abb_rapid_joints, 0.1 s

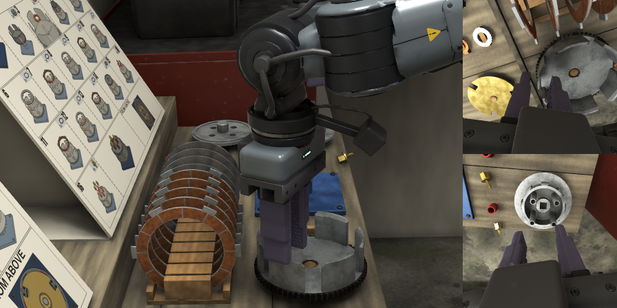R joints -4 0 2 92 -5 -89 -12, 410 -250 121, 0 0 -100, 26 -97 0, 40. L joints 8 3 -5 73 -21 -80 -5, 463 214 79, 0 0 -100, -49 -87 0, 26. Torso joints 786. Base. Camera 472 873 468, 6 -92 -40, -100 -5 -5
T_ROB_R: MoveAbsJ [-3.5,-0.1,1.6,92.3,-4.6,-88.8,-11.8], vmax, fine, tool0;
T_ROB_R: g_MoveTo 39.8;
T_ROB_L: MoveAbsJ [8.2,2.9,-4.6,72.6,-20.6,-79.9,-5.2], vmax, fine, tool0;
T_ROB_L: g_MoveTo 25.5;
Set_torso [786.0];
Set_base [0.0,0.0,0.0];

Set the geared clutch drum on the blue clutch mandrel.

T_ROB_L: MoveAbsJ [8.4,3.1,-4.9,71.8,-20.4,-79.2,-5.2], vmax, fine, tool0;
